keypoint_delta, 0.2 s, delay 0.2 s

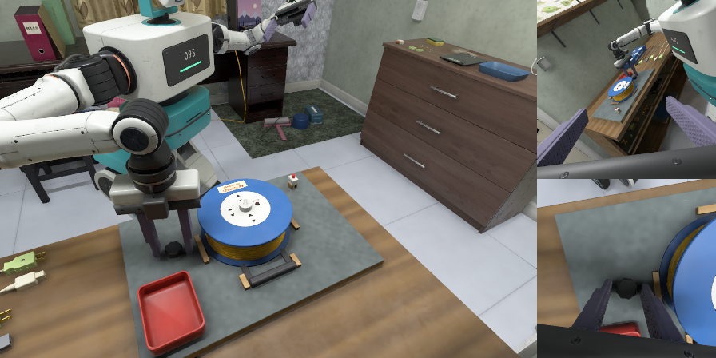R -162 461 358, 1 100 0, 99 -1 17, 48. L 62 214 1026, -27 26 -93, -83 42 36, 128. Base. Camera 1282, 3 62 78, 100 -4 0

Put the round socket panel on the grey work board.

R506428506502501506504499489 L500500500 B500500500
